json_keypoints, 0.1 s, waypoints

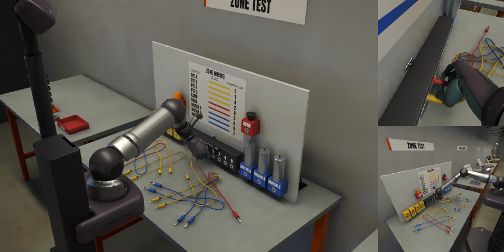R 697 218 49, 47 20 -86, -3 -97 -24, 3, tips 16 34 106, 18 57 108, 6 46 62, -10 43 56, -22 41 51. Base. Camera -452 -1072 1077, 56 69 -45, 77 -64 -2
{"arm": {"points": [640.8, 193.6, 151.6, 697.7, 228.6, 51.3, 697.0, 206.6, 45.8], "thumb": [15.9, 33.8, 105.8], "index": [18.5, 57.3, 108.2], "middle": [6.4, 45.6, 62.2], "ring": [-10.5, 43.3, 56.0], "little": [-22.5, 41.5, 50.8]}, "base": [0.0, 0.0, 0.000]}

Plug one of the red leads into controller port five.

{"arm": {"points": [648.5, 194.3, 152.7, 705.7, 228.3, 52.4, 705.2, 208.9, 47.5], "thumb": [19.5, 52.3, 94.9], "index": [23.4, 34.2, 91.2], "middle": [6.4, 45.6, 62.3], "ring": [-10.6, 43.4, 56.0], "little": [-21.9, 41.5, 50.5]}, "base": [0.3, 0.6, 0.000]}
